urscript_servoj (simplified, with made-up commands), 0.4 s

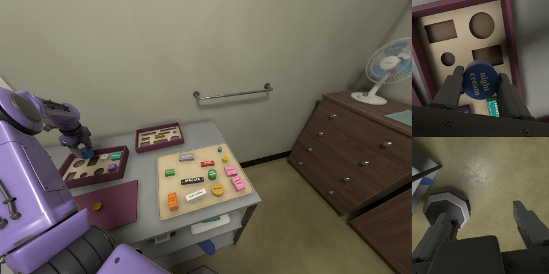R joints 153 -1 -41 78 48 -98 -10, 486 -470 304, 0 0 -100, 0 -100 0, 94. L joints 157 41 -50 75 -1 -61 -110, 316 752 120, -5 20 -98, 96 26 0, 49. Torso joints 650. Base. Camera 128 34 596, 70 31 -65, 40 -92 0
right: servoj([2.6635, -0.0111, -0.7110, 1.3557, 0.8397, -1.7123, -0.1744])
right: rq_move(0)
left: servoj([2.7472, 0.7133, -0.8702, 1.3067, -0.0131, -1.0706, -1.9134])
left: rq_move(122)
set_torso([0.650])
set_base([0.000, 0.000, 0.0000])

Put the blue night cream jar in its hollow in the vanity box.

right: servoj([2.6620, -0.0092, -0.7117, 1.3544, 0.8391, -1.7112, -0.1759])
left: servoj([2.6611, 0.9638, -0.8203, 0.9313, -0.0047, -1.2042, -2.0284])
left: rq_move(135)
set_base([0.000, 0.000, 0.0002])
